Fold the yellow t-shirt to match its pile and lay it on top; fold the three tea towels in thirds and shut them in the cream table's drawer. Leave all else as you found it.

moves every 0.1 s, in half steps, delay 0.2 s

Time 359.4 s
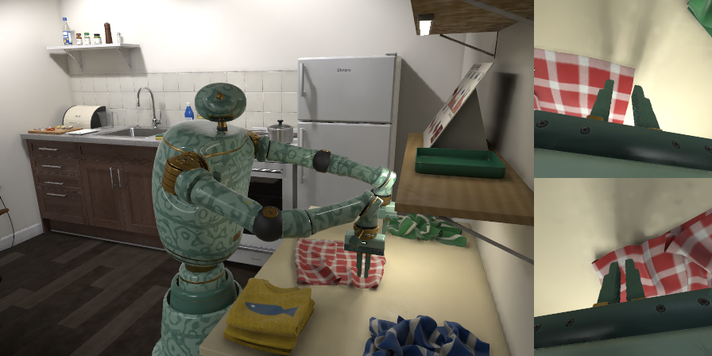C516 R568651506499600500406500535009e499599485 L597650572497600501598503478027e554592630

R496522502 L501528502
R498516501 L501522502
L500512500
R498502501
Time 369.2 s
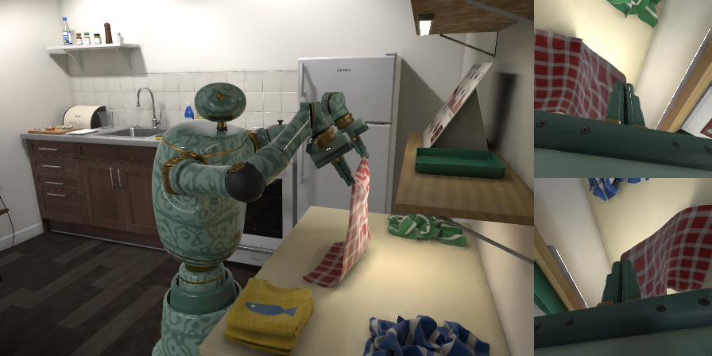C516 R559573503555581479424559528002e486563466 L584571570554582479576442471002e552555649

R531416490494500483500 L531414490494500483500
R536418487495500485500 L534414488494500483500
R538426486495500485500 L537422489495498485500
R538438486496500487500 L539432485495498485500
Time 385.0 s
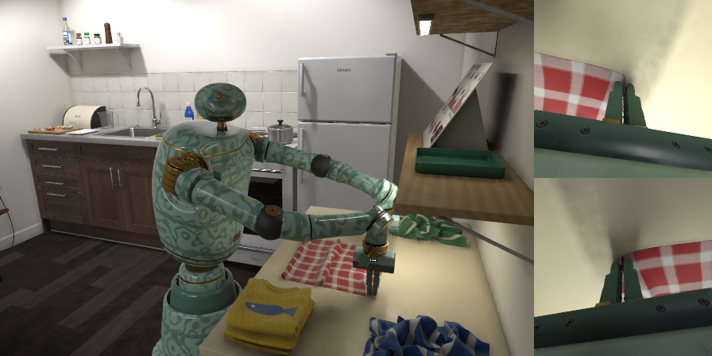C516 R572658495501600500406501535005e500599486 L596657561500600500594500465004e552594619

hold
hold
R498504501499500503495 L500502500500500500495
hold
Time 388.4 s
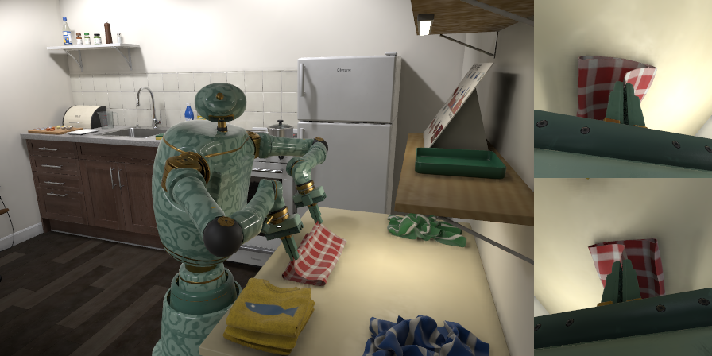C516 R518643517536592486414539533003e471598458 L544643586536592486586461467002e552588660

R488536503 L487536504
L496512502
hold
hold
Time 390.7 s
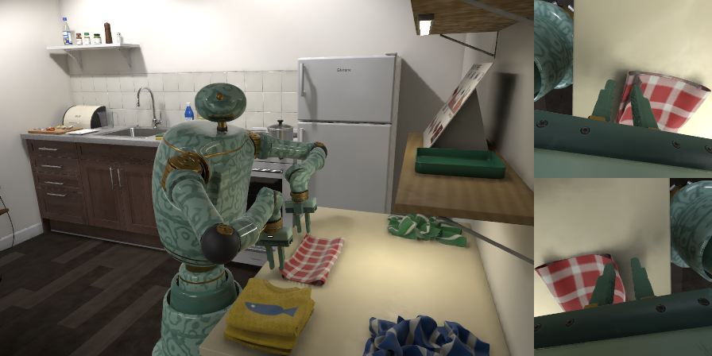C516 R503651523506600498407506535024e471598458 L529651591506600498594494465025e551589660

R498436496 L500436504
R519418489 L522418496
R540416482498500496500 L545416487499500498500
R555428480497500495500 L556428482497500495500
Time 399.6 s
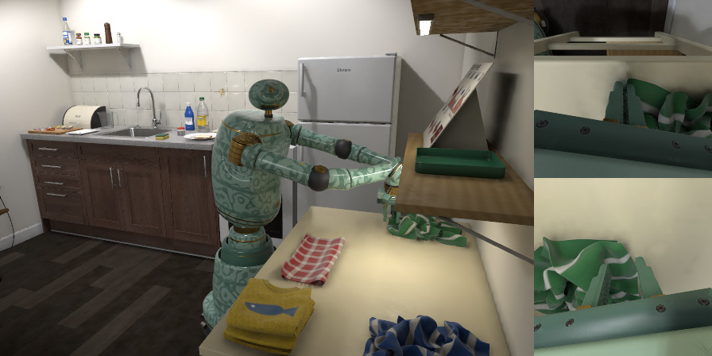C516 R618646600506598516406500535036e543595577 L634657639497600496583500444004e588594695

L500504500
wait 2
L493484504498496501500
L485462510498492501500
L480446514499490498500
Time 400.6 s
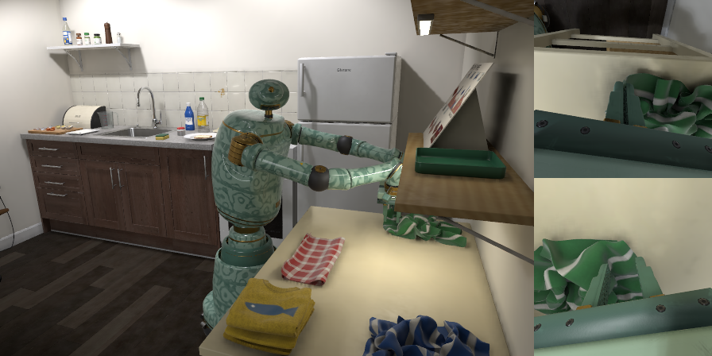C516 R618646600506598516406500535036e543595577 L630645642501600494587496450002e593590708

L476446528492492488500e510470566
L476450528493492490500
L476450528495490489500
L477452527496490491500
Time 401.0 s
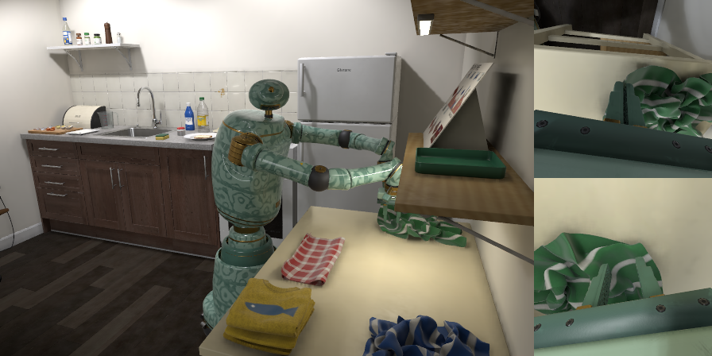C516 R618646600506598516406500535036e543595577 L625635648511599489588485455002e595584723

L478452524496492491500
L480456523496492493500
L480460523496492493500
L483466520497494495500
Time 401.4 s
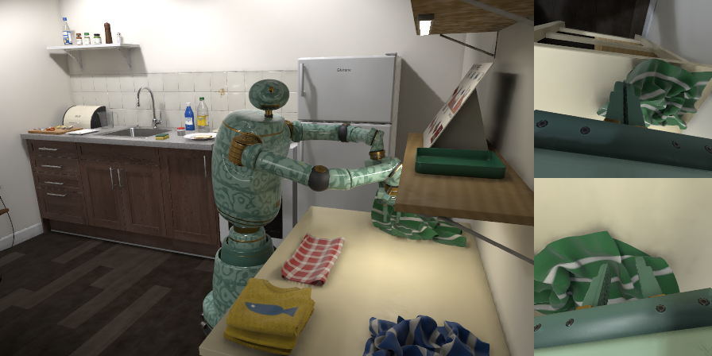C516 R618646600506598516406500535036e543595577 L621625653518597486590478462002e596579731

L484470517497494495500
L486474513498494496500
L489480510498496496500
L495488507
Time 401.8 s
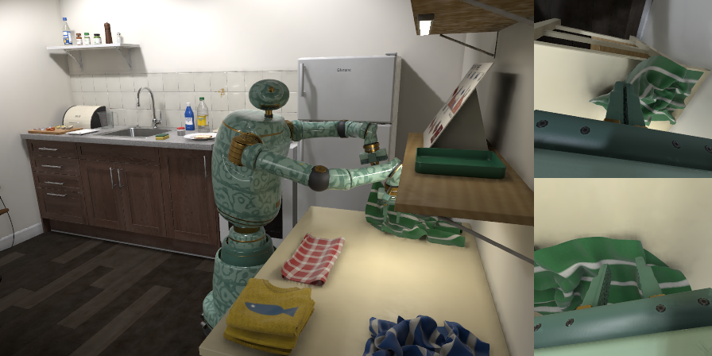C516 R618646600506598516406500535036e543595577 L618619657523596486590474466002e595575736

hold
hold
hold
hold
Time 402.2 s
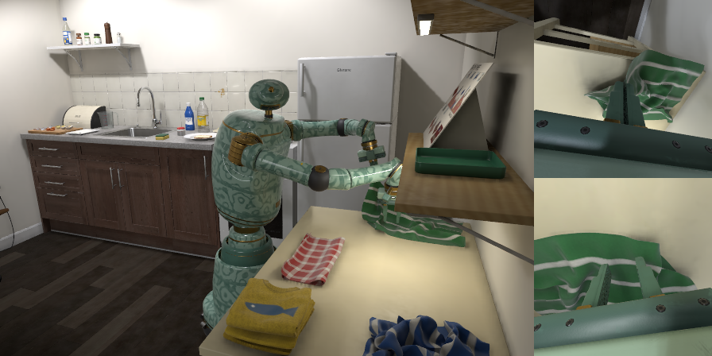C516 R618646600506598516406500535036e543595577 L617618658524596485590473467002e595574737

L497498499
hold
L497498499
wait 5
R483500511496508502500
R466502521493518504500
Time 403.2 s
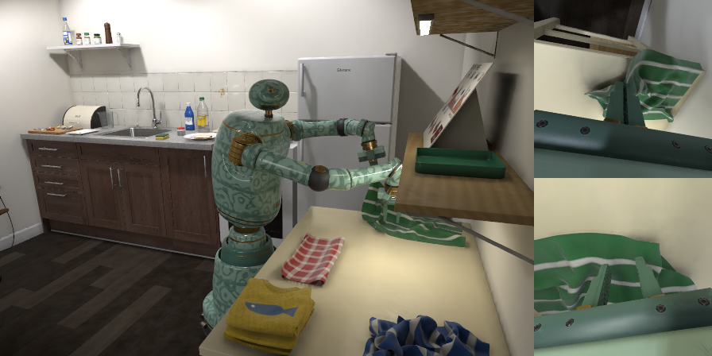C516 R618646600506598516406500535036e543595577 L617617657524596485590473467002e595574737

R459506525493522504500
R462510523493522504500
R471514519494520505500
R478518515494518505500
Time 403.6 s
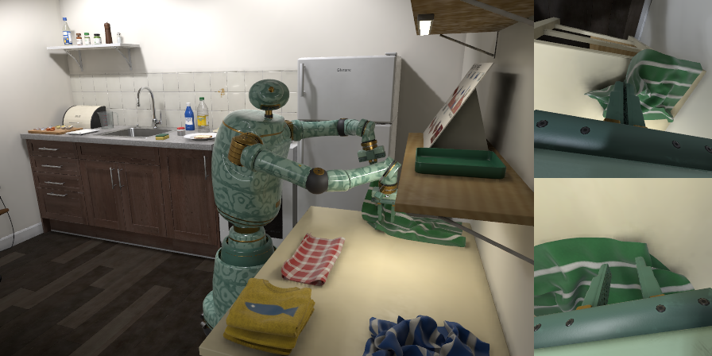C516 R612647604506599511412500547036e540597572 L617617657524596485590473467002e595574737

R486528512494514505500
R493540508495508503500
R496542506496504502500
R497538504
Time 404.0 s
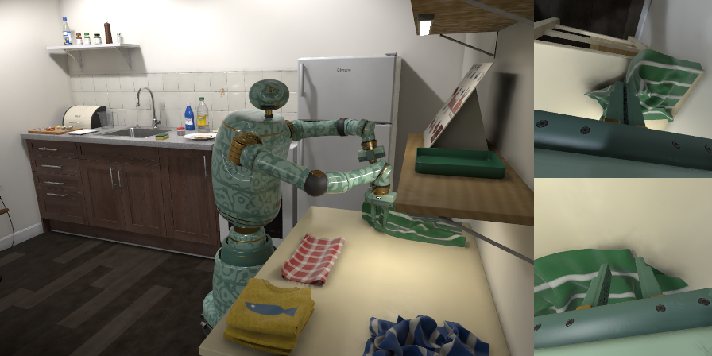C516 R608652607504600506418500557036e540599574 L617617657524596485590473467002e595574737

R498520501498502501500
hold
hold
hold
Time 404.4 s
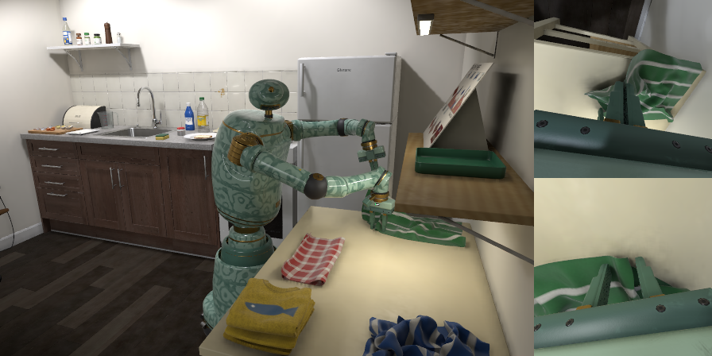C516 R608658607503600504419500559036e540601575 L617617657524596485590473467002e595574737

hold
R500504500501500502497
R503504496501500502492
R505504496
R505504496502500499493
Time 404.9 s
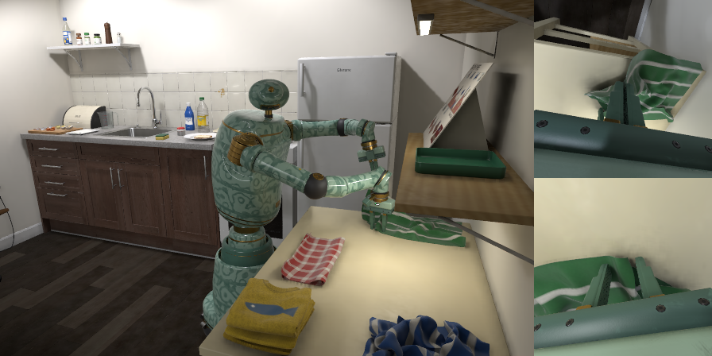C516 R608658607503600504419500559028e540601576 L617617658524596485590473467002e595574737

R505504496
R503504496500500500495
R505504496
R505504496501500502495
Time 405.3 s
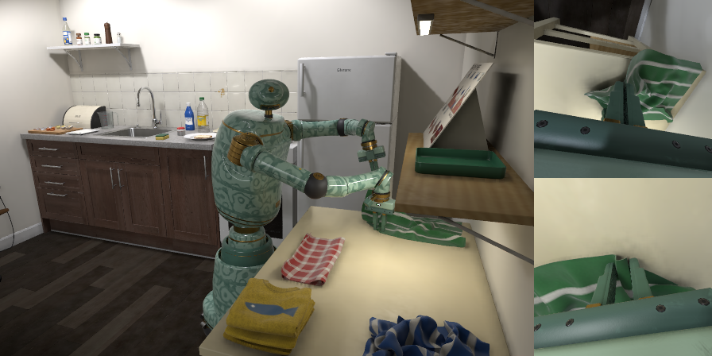C516 R609658606504600504419501559016e541601576 L617617657524596485590473467002e595574737

R505504496
R505504496500500500495
R505504496
R505504496
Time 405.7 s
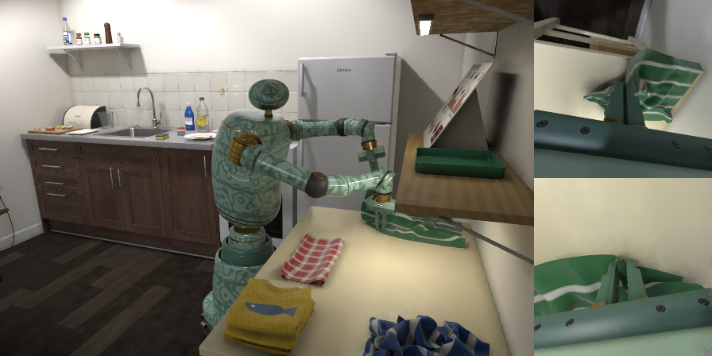C516 R610658605503600504419500559006e541601577 L617617658524596485590473467002e595574737

hold
hold
hold
hold
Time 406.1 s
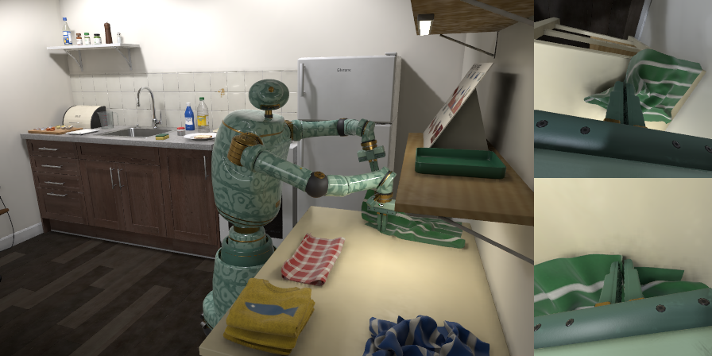C516 R611658605503600504419500559006e541600577 L617617658524596485590473467002e595574737

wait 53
R491476495498494496500 L496498500
R483450493495488494500 L489498501502500499500
R478434491494484492495 L486496503
R474436493492484493500 L486496503503500501500
R472438493492488493500 L488496503
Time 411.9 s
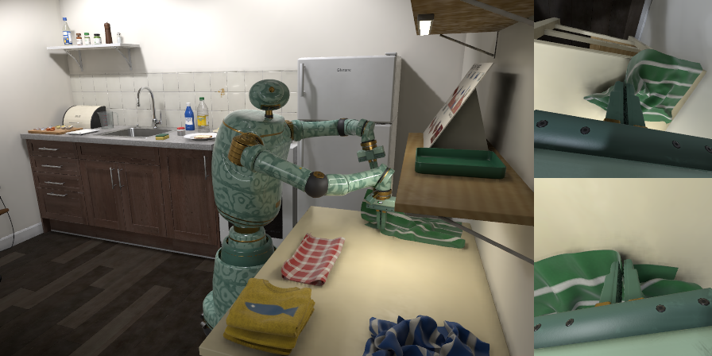C516 R609651604506600502416504554005e539598572 L616617658524596486590473467002e595573737

R470440493495490494500 L487496502503500501500
R468442493495492494500 L487496502
R465442493495492494500 L487498502503498501500
R463444493495492494500 L487498502503498501500
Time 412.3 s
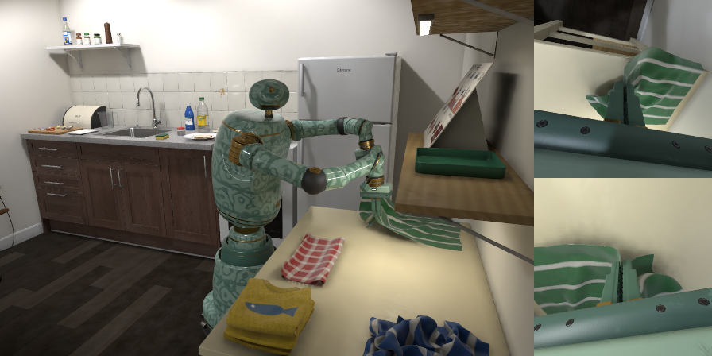C516 R604640603511599498412511547004e537593566 L614617658523596487590474466002e595572737

R461444493495492494500 L486498503503500501500
R458444492495492494500 L486496503503500501500
R455446491495492494500 L487496502
R454448492495492494500 L487496502503500501500
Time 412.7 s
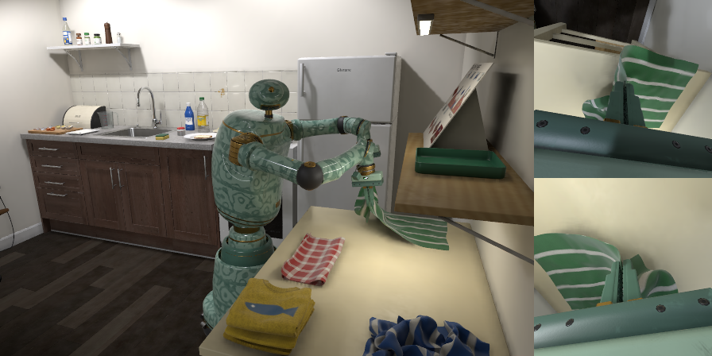C516 R595627601518598494411519541004e531584557 L611616659523597489591475466002e595571737

R453448490495492494500 L486492503502500499500
R459442489494494492500 L480470501499500494500
R465436488494498487500 L476444501497500488500
R469428486495500485500 L477428498495500485500
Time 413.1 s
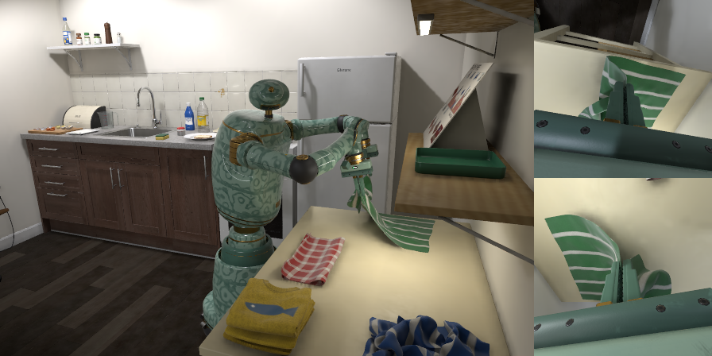C516 R586616599523597491410525535004e525577550 L608615659523597491591475466002e595568737

R474428484494500483500 L480426496494500483500
R480426483494500483500 L484424494493500481500
R486426485494500483500e477464489 L488422495494500483500
R491422487492500484500e480464492 L493420495494500483500
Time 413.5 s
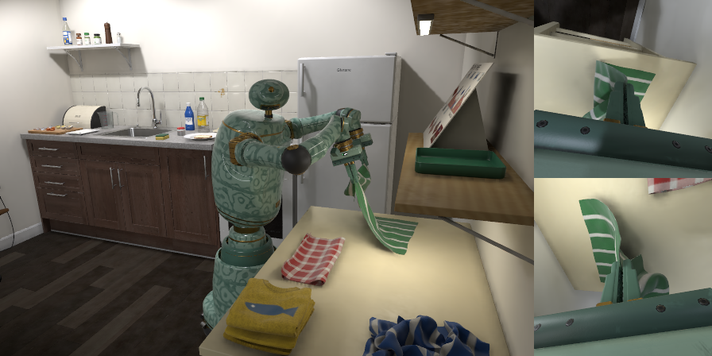C516 R580601596535593487413537533004e519567546 L604600658534593487587463467002e593558738

R494422487491500482500e482460495 L497420495493500481500
R501422488493500481500e487464500 L504422494493500481500
R507420488494500483500 L510420493494500483500
R515420486494500483500 L517420489494498483500
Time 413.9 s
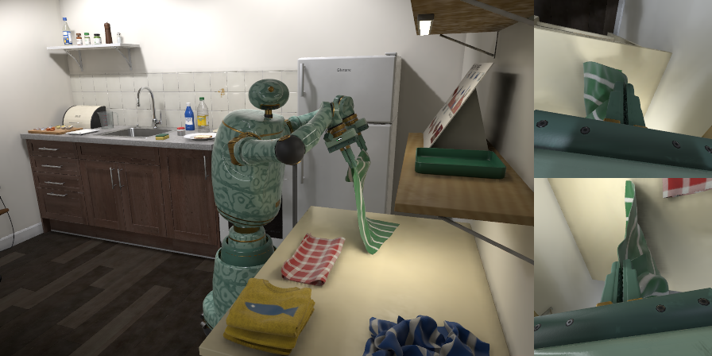C516 R578585593546587482419549531004e515559545 L602584657546587482581451469002e590548737

R522424485494500483500 L523424489494500483500
R530424483494500483500 L531426485494500483500
R532426484494500483500 L533428486494500483500
R535428485494500483500 L533428486494500483500
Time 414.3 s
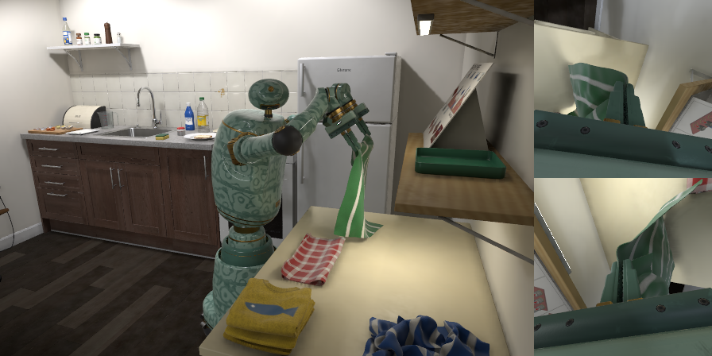C516 R582568590556580479425560529004e514553547 L607567655556580479575440472002e587541736

R533432486494500483500e518494514 L534432488494500483500
R531436487495500485500 L531438490495500485500
R530440488494500487500 L529442490496500487500
R526446489495500489500 L526446489497500488500
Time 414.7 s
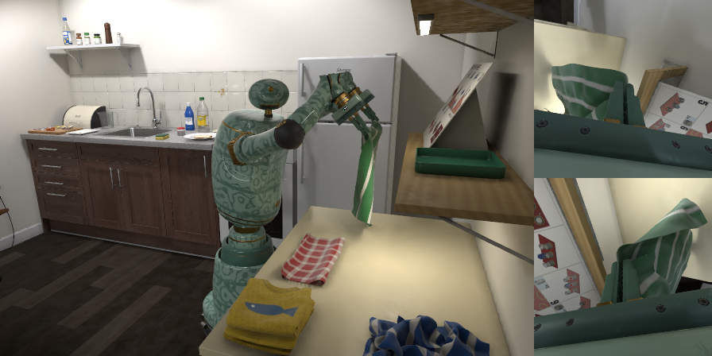C516 R589553587564573476432569526004e518550550 L614553652564573475568431474002e586538733

R522450491497500488500 L522450491496500491500e502500481
R522456491497500490500 L522456491496500493500e502500481
R522462494496500493500 L522464494496500493500
R518468496497500495500 L517468494
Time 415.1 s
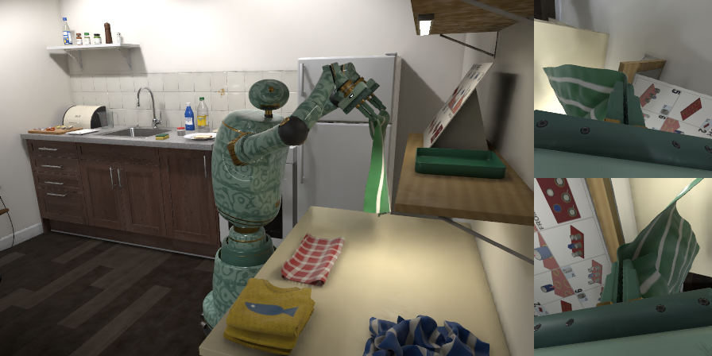C516 R594542584569567474437574524004e520548553 L619542650569568473563426476002e586537729

R512474497497500495500 L513474496499498494500
R507484496 L507484496
L502494499499500498500
L499498503
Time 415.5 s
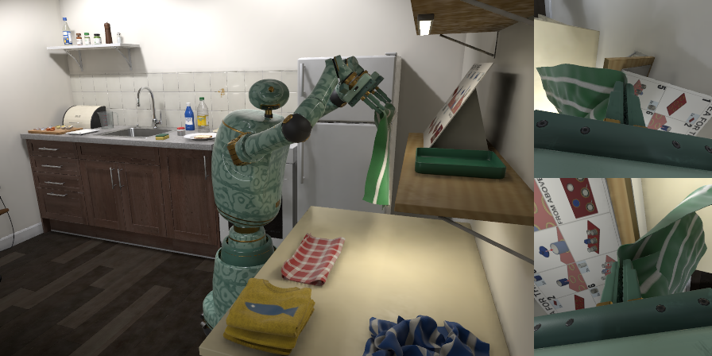C516 R598536583571565473439576523004e522547555 L623536648571565473561424477002e585536726

hold
hold
hold
hold
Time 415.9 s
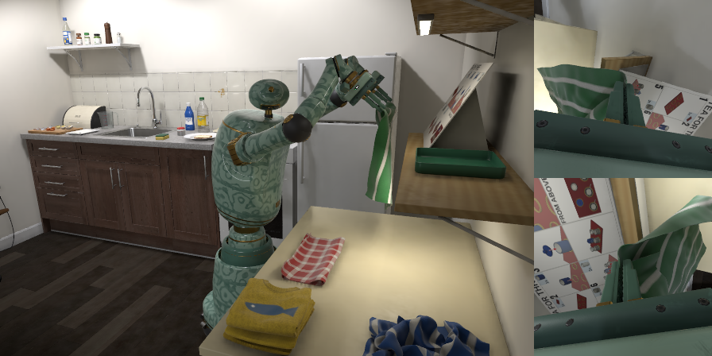C516 R598536583571564473440576523004e522547555 L623536648571565473560424477002e585536726

hold
hold
hold
hold
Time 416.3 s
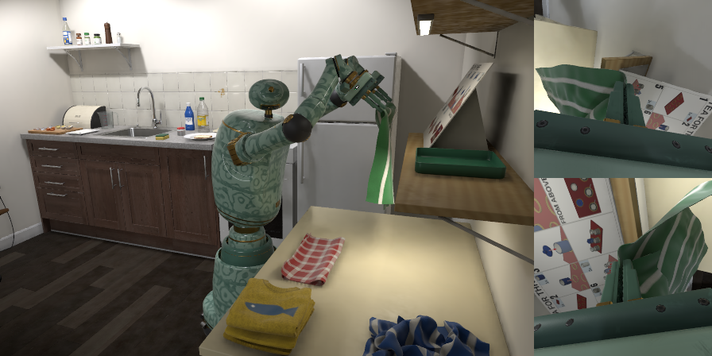C516 R598536583571564473440576523004e522547555 L623536648571565473561424477002e585536726

hold
hold
hold
hold
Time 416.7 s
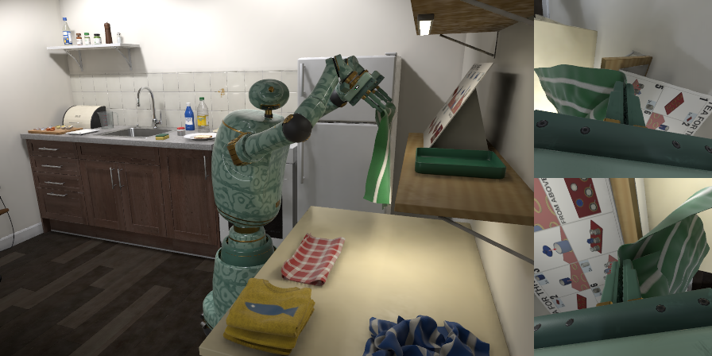C516 R598536583571564473440576523004e522547555 L623536648571565473561424477002e585536726

hold
hold
hold
hold
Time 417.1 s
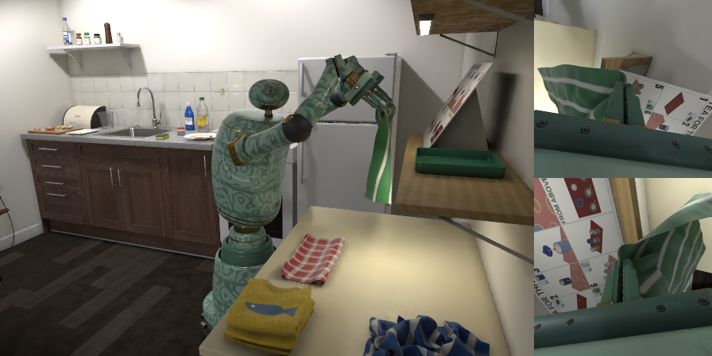C516 R598536583571564473440576523004e522547555 L623536648571565473561424477002e585536726

hold
hold
hold
hold
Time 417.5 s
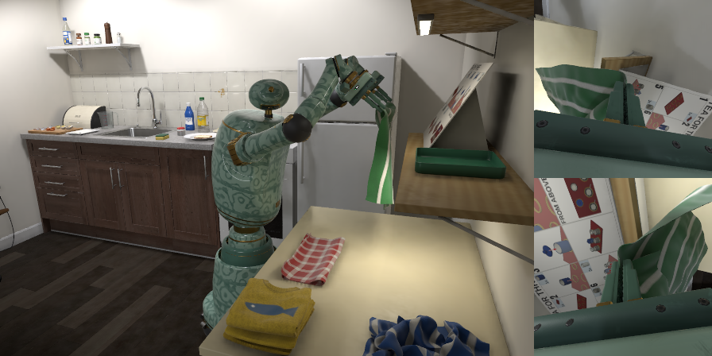C516 R598536583571564473440576523004e522547555 L623536648571565473561424477002e585536726

hold
hold
hold
hold
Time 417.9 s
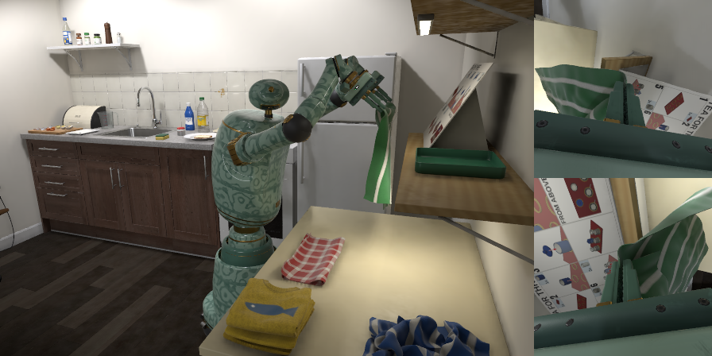C516 R598536583571564473440576523004e522547555 L623536648571565473561424477002e585536726

hold
hold
hold
hold
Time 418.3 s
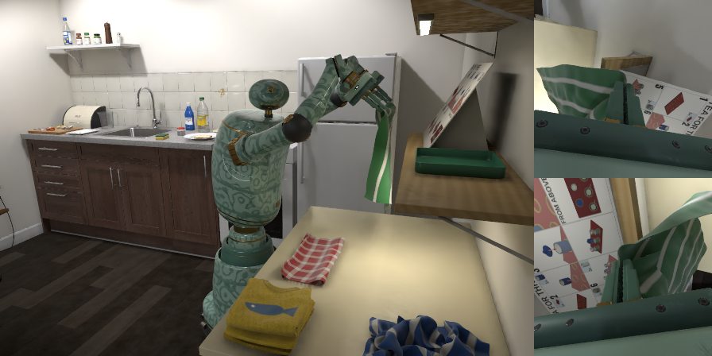C516 R598536583571564473440576523004e522547555 L623536648571565473561424477002e585536726

hold
hold
hold
hold
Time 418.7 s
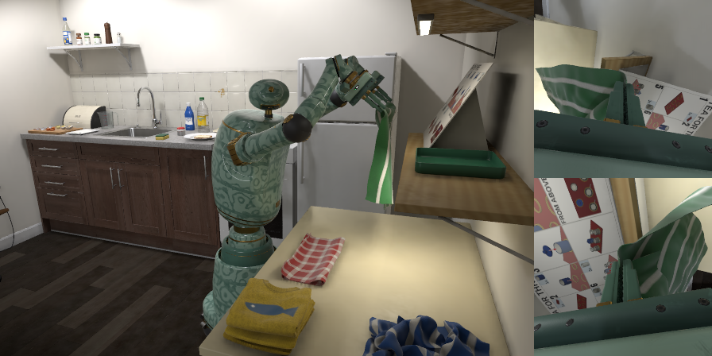C516 R598536583571564473440576523004e522547555 L623536648571565473561424477002e585536726

hold
hold
hold
hold
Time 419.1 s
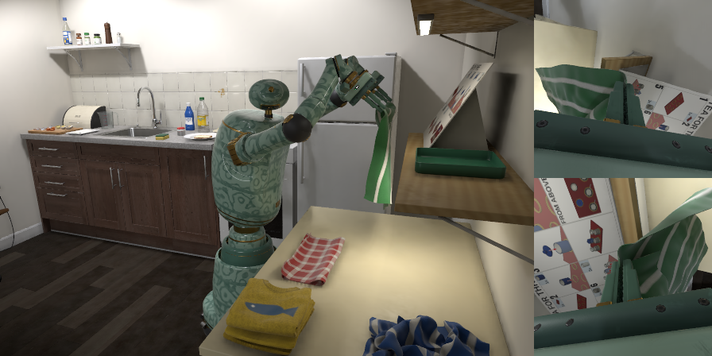C516 R598536583571564473440576523004e522547555 L623536648571565473561424477002e585536726

hold
hold
hold
hold
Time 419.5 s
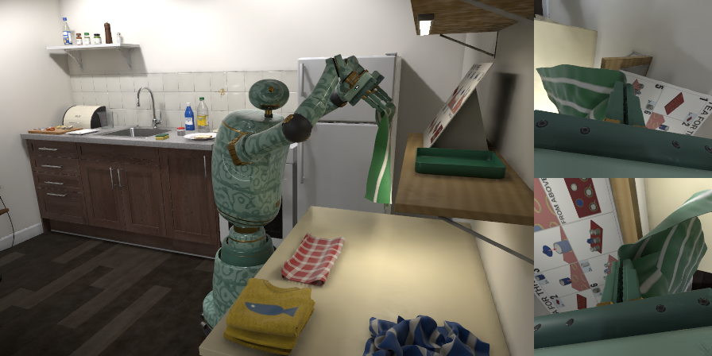C516 R598536583571564473440576523004e522547555 L623536648571565473561424477002e585536726

hold
hold
hold
R502498495 L504500498
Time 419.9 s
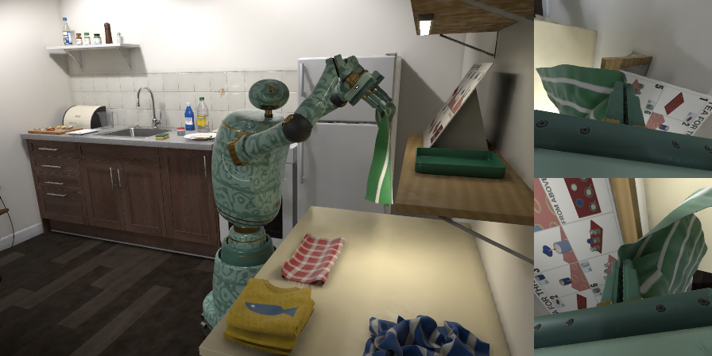C516 R598536583571564473440576523004e522547555 L623536648571565473561424477002e585536726

R507500488 L512500497
R510500484 L516500497
R510502484 L514500497
R508500485 L512500497499500498500
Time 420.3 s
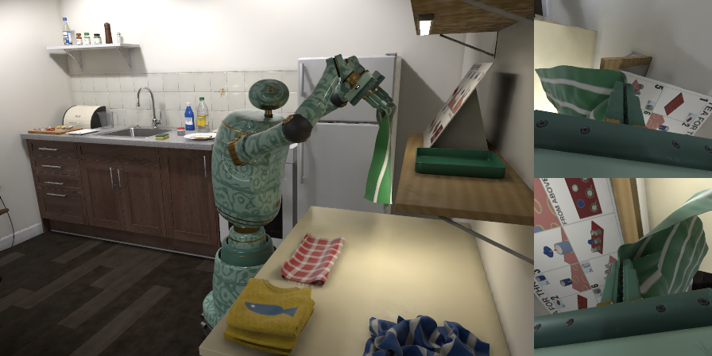C516 R599536581571564473440576523004e523547555 L624536648571565473561424477002e586537726

R508500485499500498500 L512500497
R505498491
L503498501
R498498501
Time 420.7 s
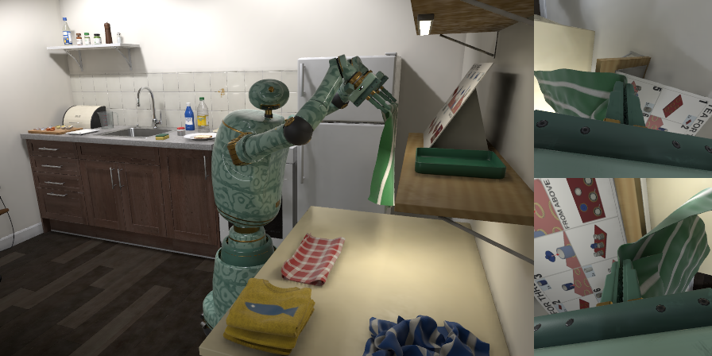C516 R602537578571564473440577523004e523549555 L628536647571564473560424477002e587538725

L498498501
hold
hold
hold
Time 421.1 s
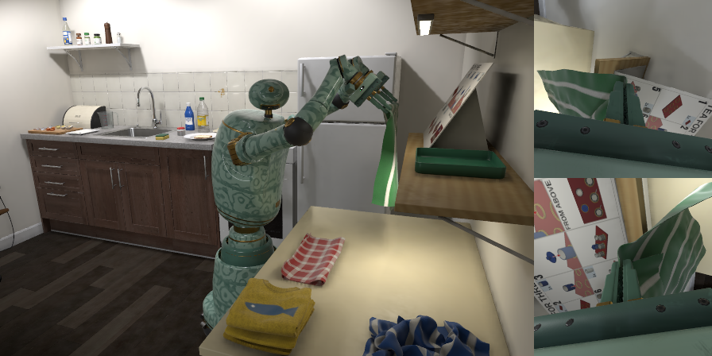C516 R602537578572564473440577523004e523549555 L628536647571564473560423478002e587538724

hold
hold
hold
hold
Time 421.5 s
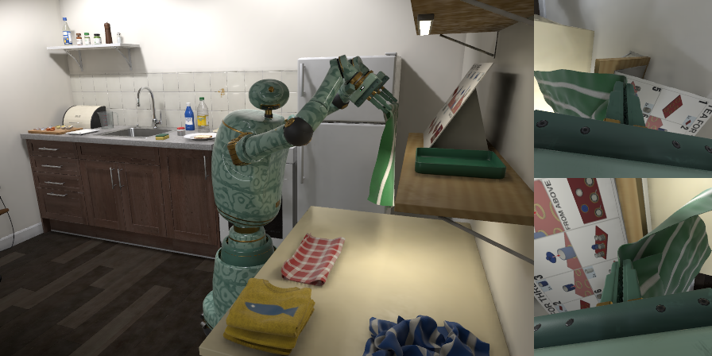C516 R602537578572564473440577523004e523549555 L628536647571564473560423477002e587538724

hold
hold
hold
hold
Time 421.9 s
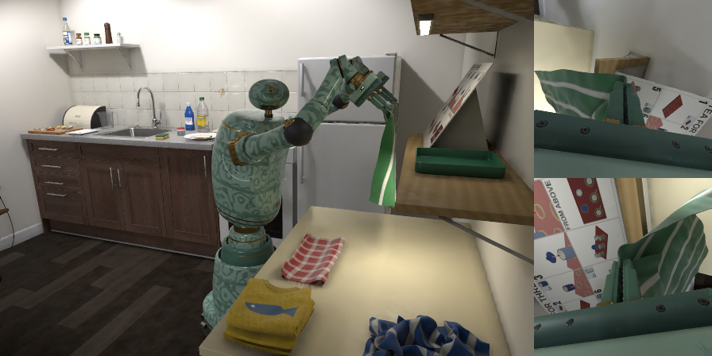C516 R602537577572564473440577523004e523549555 L628536647571564473560423477002e587538724

hold
hold
hold
hold
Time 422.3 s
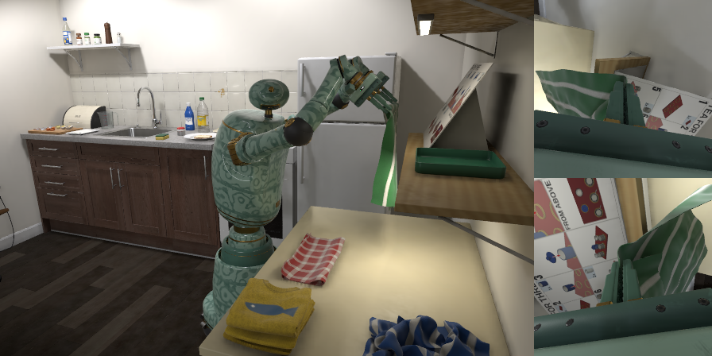C516 R602537577572564473440577523004e523549555 L628536647571564473560423477002e587538724

hold
hold
hold
hold
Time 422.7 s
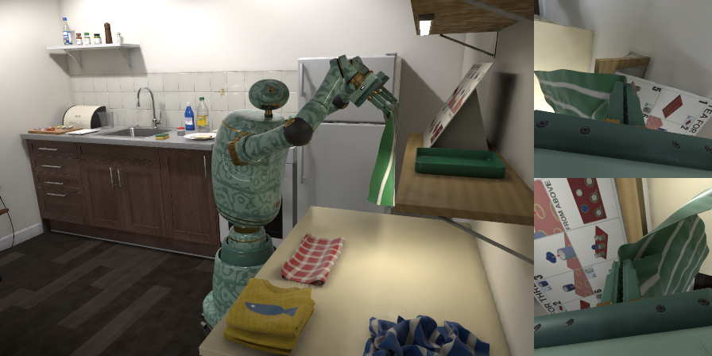C516 R602537577572564473440577523004e523549555 L628536647571564473560423477002e587538724

hold
hold
hold
hold
